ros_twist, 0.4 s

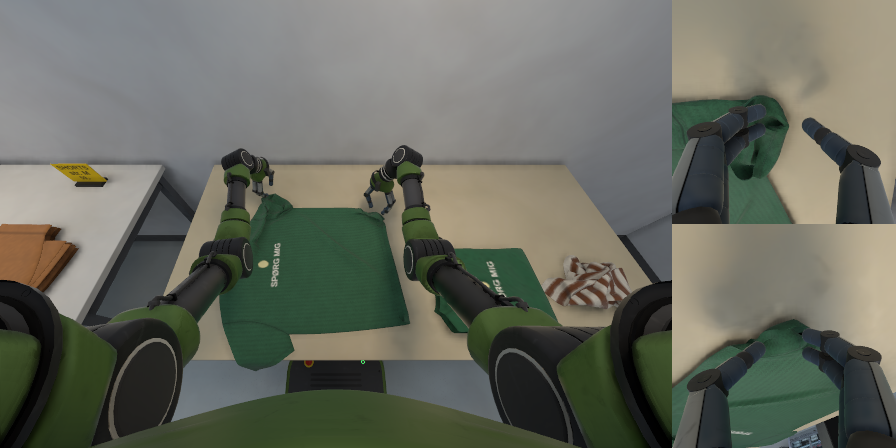R 661 -165 855, -26 1 -97, -52 -84 14, 40, tips 0 -29 146, 12 28 147, -12 28 147. L 760 289 854, 8 0 -100, 92 -38 7, 40, tips 0 29 145, 12 -28 147, -12 -28 147. Base. Head 0 57. Camera 106 0 1606, 54 0 -84, 0 -100 0

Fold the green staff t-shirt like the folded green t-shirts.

right_twist: {linear: {x: 0.046, y: -0.031, z: 0.094}, angular: {x: -0.02, y: -0.49, z: 0.00}}
right_gripper: {position: 0.040}
right_thumb: {thumb_x: 0.000, thumb_y: 0.000, thumb_z: 0.000}
right_index: {index_x: 0.000, index_y: 0.000, index_z: 0.000}
right_middle: {middle_x: 0.000, middle_y: 0.000, middle_z: 0.000}
left_twist: {linear: {x: 0.005, y: 0.017, z: 0.096}, angular: {x: 0.01, y: -0.24, z: -0.09}}
left_gripper: {position: 0.040}
left_thumb: {thumb_x: 0.000, thumb_y: 0.000, thumb_z: 0.000}
left_index: {index_x: 0.000, index_y: 0.000, index_z: 0.000}
left_middle: {middle_x: 0.000, middle_y: 0.000, middle_z: 0.000}
cmd_vel: {linear: {x: 0.000, y: 0.000}, angular: {z: 0.000}}
head: {pan: 0.00, tilt: 0.00}
